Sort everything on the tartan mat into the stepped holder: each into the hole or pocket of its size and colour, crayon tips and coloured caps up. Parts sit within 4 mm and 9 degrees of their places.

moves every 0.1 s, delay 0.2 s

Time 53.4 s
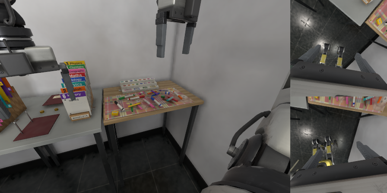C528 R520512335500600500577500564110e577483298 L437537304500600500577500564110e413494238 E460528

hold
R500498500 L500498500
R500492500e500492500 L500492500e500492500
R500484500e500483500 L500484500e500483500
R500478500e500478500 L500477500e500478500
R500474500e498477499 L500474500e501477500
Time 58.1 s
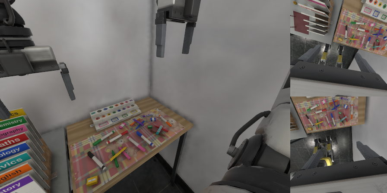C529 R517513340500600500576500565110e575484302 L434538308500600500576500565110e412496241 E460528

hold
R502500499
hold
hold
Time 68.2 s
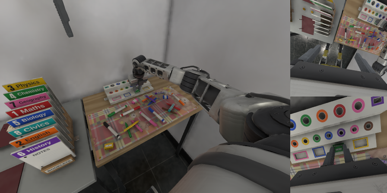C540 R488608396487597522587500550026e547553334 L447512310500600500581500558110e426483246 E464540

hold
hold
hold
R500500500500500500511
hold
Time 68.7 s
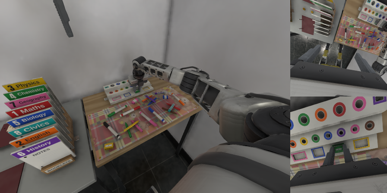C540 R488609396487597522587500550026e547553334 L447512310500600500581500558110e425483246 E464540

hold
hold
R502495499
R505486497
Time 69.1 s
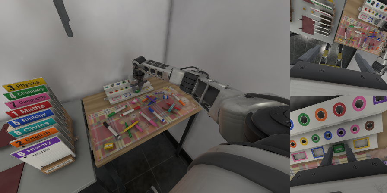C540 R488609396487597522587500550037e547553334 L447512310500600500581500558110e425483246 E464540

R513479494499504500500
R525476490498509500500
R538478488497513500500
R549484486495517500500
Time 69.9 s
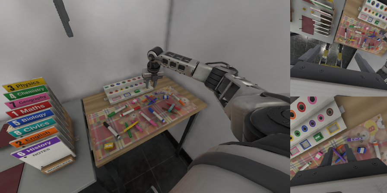C540 R517597388495598518598502518037e573548330 L447512310500600500581500558110e425483246 E464540

R537512492497514499500
R526514495498510499500
R516514496499506499500
R507511498
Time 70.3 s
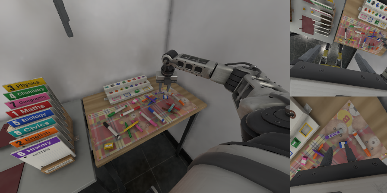C540 R533601384500599515600501497037e584546325 L447512310500600500581500558110e425483246 E464540

R502507500
hold
hold
hold
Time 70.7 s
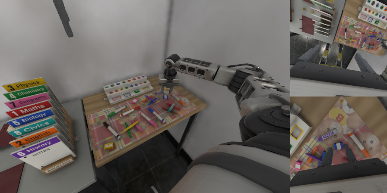C540 R535605384501599514600500495037e585546324 L447512310500600500581500558110e425483246 E464540

R500502499500500500509
R499506499
R499511500
R499514501
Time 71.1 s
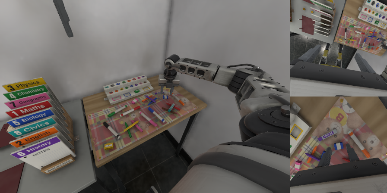C540 R535606383501599514600500495046e585547324 L447512310500600500581500558110e426483246 E464540

R500513500
R501510500
R500506500
hold
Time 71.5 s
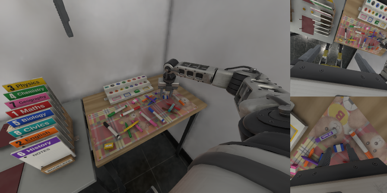C540 R535612383501599514600500494046e585548324 L447512310500600500581500558110e426483246 E464540

hold
hold
R500499500500500500482
hold
hold
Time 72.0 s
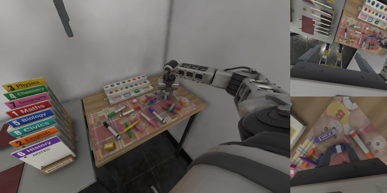C540 R535612383501599514600500495044e585549324 L447512310500600500581500558110e425483246 E464540

hold
R499495500500499500500
R495487500500499500496
R485481501500496500500
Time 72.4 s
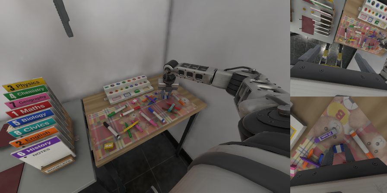C540 R535611383501599514600500495031e585548324 L447512310500600500581500558110e425483246 E464540

R471479502499492500500
R459481503499489500500
R450487503500486500500
R445492503500485500500
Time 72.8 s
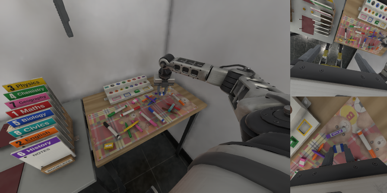C540 R523602384499599513600500506031e577549328 L447512310500600500581500558110e425483246 E464540

R443496503500485500500
R442499503500485500500
R442502504501485500500
R446504503501486501500
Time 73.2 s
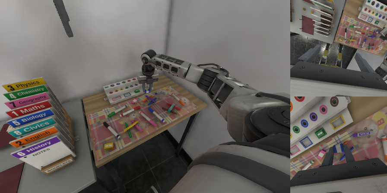C540 R498600385496599512596500529031e557550334 L447512310500600500581500558110e426483246 E464540

R453507503501487501500
R463509503501489500500
R472510502501492500500
R482510501501496501500
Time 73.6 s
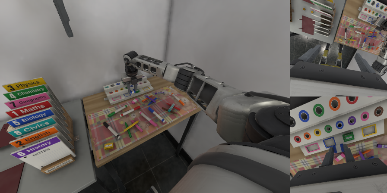C540 R476604387494599512588500548031e537550335 L447512310500600500581500558110e426483246 E464540

R491509500
R497506500
R499503500
hold
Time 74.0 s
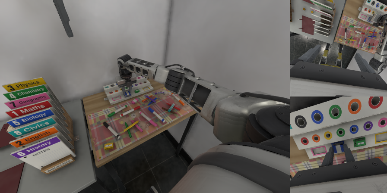C540 R473607387493599513587500550031e532551334 L447512310500600500581500558110e426483246 E464540

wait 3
R500501500
R500503500
R500504500
R500504500
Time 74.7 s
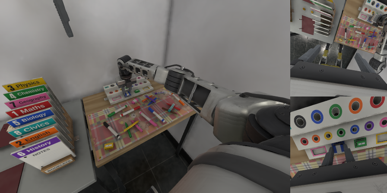C540 R472608387492599513587500550031e532551334 L447512310500600500581500558110e425483246 E464540

R500503500
R500502500
hold
hold
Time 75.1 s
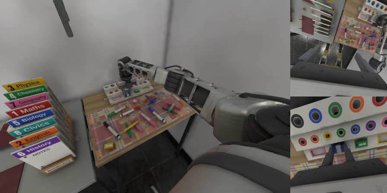C540 R472609387492599513587500550031e532552333 L447512310500600500581500558110e425483246 E464540

hold
R500500500500499500511
hold
hold
hold
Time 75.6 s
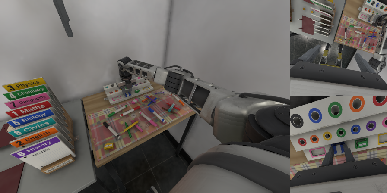C540 R472609387492599513586500551042e532552333 L447512310500600500581500558110e425483246 E464540

R500495498
R501487495499501500500
R500481485498502500500
R499479472497503499500
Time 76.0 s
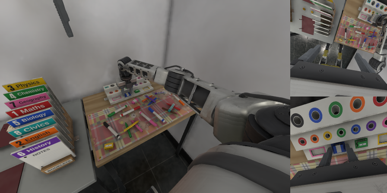C540 R472608386492599512586500551042e533551334 L447512310500600500581500558110e426483246 E464540

R497481460496504499500
R496485452495505499500
R495489447494506498500
R494493444494506498500
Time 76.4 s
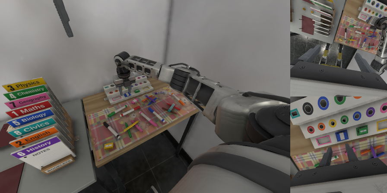C540 R472599373494599508589502546042e540551335 L447512310500600500581500558110e425483246 E464540

R494497443494506498500
R495499444494506498500e497512496
R494500444494506498500e495508497
R493502444495506498500e493502499
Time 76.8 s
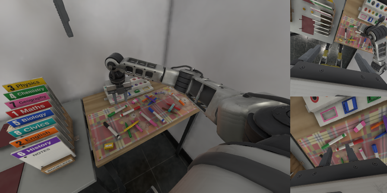C540 R469596349497600501593503538042e541554334 L447512310500600500581500558110e426483246 E464540

R493504444495506497500e490503498
R493505444494506497500e487501498
R494507448494506498500e487501498
R495509454495505498500e488507496
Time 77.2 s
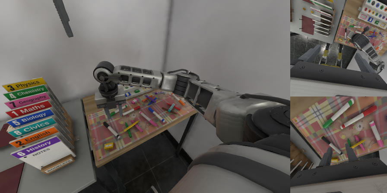C540 R467597324500600494596502529042e537555333 L447512310500600500581500558110e425483246 E464540

R496510463496504498500e488511494
R497511472497503499500
R498511482498502499500
R499509492
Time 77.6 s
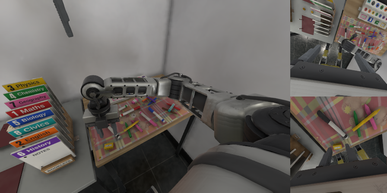C540 R465601305502599487598500522042e532559331 L447512310500600500581500558110e426483246 E464540

R499506498
hold
hold
R500500500
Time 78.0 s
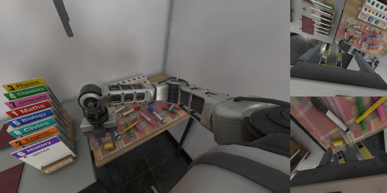C540 R464604302503599486598500521042e531560330 L447512310500600500581500558110e426483246 E464540

hold
R500504500500500500508
R501512499
R501516499
R500515500
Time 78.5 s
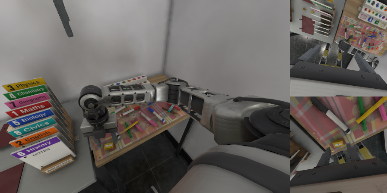C540 R464607302503599486598500521050e531561330 L447512310500600500581500558110e426483246 E464540

R500511500
hold
R500501500
hold
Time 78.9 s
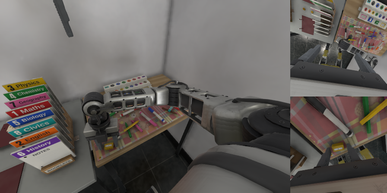C540 R464611302503599486598500521050e532563329 L447512310500600500581500558110e426483246 E464540

hold
R500500500500500500482
hold
hold
hold
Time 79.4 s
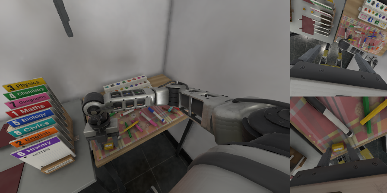C540 R464611302503599486598500521035e532563329 L447512310500600500581500558110e426483246 E464540

R501495502500501500500
R502488507501503500496
R505483515501510499500
R509484523502519498500
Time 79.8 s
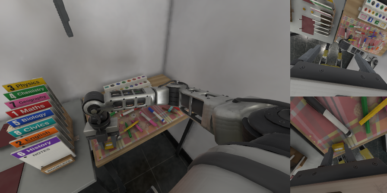C540 R465609303503599487598500519035e533562330 L447512310500600500581500558110e426483246 E464540

R512487531503526498500
R514489536504531498500
R515491540504533498500
R515493541503534498500
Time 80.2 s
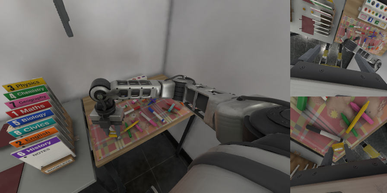C540 R470603316501599490598497482035e540558332 L447512310500600500581500558110e426483246 E464540

R516495542503534498500
R516497542503533499500
R516497542503533500500
R516498542503533500500
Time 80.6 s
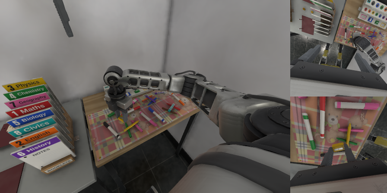C540 R477600336499600495572497431035e548556334 L447512310500600500581500558110e425483246 E464540

R516499543503533500500
R516499543503533500500
R516499543503532501500
R516500543503532501500
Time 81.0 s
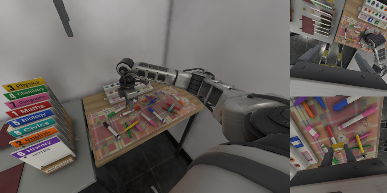C540 R484600355497600499529500404035e554554334 L447512310500600500581500558110e425483246 E464540

R516501543502533501500
R516502542502533502500
R516502542502533503500
R516502542502533503500
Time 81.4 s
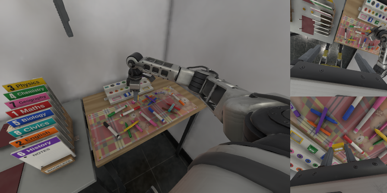C540 R492600374496600504479503402035e555552334 L447512310500600500581500558110e425483246 E464540

R516503542502533503500
R515504542502533503500
R514505539502531503500
R512506534502527504500
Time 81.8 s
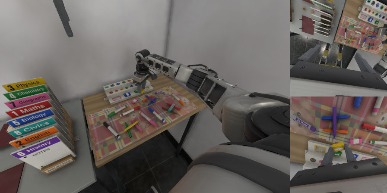C540 R498602390494600508439503421035e552551335 L447512310500600500581500558110e425483246 E464540

R510507528502522503500
R507507521501516502500
R504507515501510501500
R503507508
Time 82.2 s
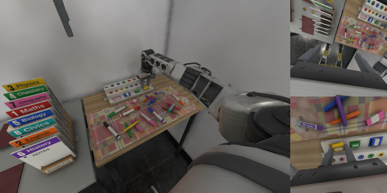C540 R502604403493599511415500447035e545550335 L447512310500600500581500558110e425483246 E464540

R501505503
hold
hold
R500500500
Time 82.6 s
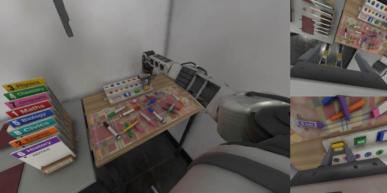C540 R503607405493599512414500450035e542549335 L447512310500600500581500558110e426483246 E464540

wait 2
R500501501
R500502501
R500504500
R500505500
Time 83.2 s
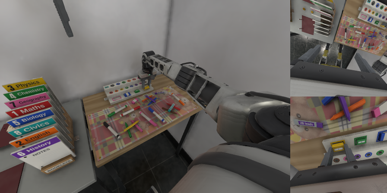C540 R503607405493599512414500450035e542549335 L447512310500600500581500558110e426483246 E464540

R500505500
hold
hold
hold
